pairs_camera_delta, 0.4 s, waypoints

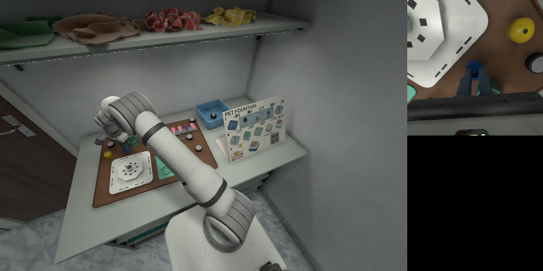R -459 71 819, -1 67 74, -93 -27 23, 12. Base. Camera 706, 0 -67 -74

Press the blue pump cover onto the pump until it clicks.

position x=+58 y=-67 z=-22 rotation rx=+0.0 ry=+0.0 rz=+0.0 grip=-12 | base forward=+0 left=+0 turn_left=+0.0
